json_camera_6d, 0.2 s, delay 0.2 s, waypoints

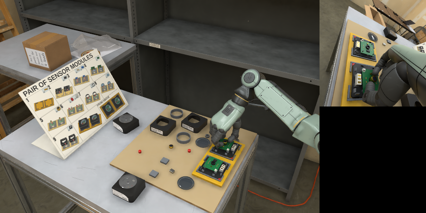R 247 141 1150, 3 81 58, -86 32 -40, 11, tips 25 35 130, 23 77 132, 8 52 90, -13 49 79. Base. Camera 829, -3 -82 -58
{"arm": {"position": [0.247, 0.141, 1.150], "rotation": [0.510, 0.485, -0.710, -0.859, 0.318, -0.400], "gripper": 0.011, "thumb": [0.025, 0.035, 0.130], "index": [0.023, 0.077, 0.132], "middle": [0.008, 0.052, 0.090], "ring": [-0.013, 0.049, 0.079]}, "base": [0.000, 0.000, 0.000]}

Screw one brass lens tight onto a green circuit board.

{"arm": {"position": [0.246, 0.142, 1.150], "rotation": [0.504, 0.487, -0.713, -0.863, 0.312, -0.397], "gripper": 0.003, "thumb": [0.022, 0.039, 0.128], "index": [0.024, 0.072, 0.131], "middle": [0.008, 0.052, 0.090], "ring": [-0.013, 0.049, 0.080]}, "base": [0.001, 0.000, 0.000]}
